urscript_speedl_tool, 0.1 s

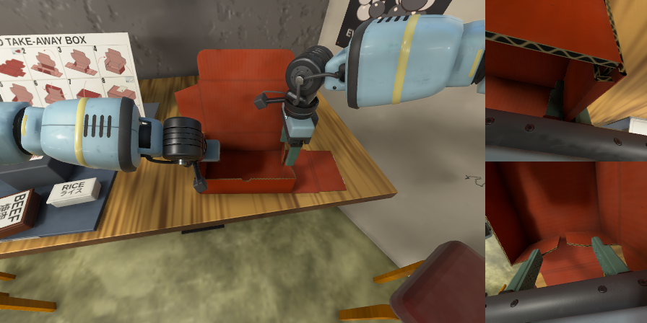R 119 374 358, -2 100 1, -2 -1 100, 75. L -112 424 372, -1 84 54, -100 0 -1, 9. Base. Head 0 50. Camera 457, 0 76 64, 100 0 0

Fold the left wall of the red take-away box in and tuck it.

speedl(in_tool([0.000, 0.000, 0.000, 0.00, 0.00, 0.00]), a=5) # right
rq_move(79) # right
speedl(in_tool([0.033, -0.002, 0.037, 0.03, 0.04, 0.07]), a=5) # left
rq_move(236) # left
set_base([0.000, 0.000, 0.00])
set_head([0.00, 0.00])
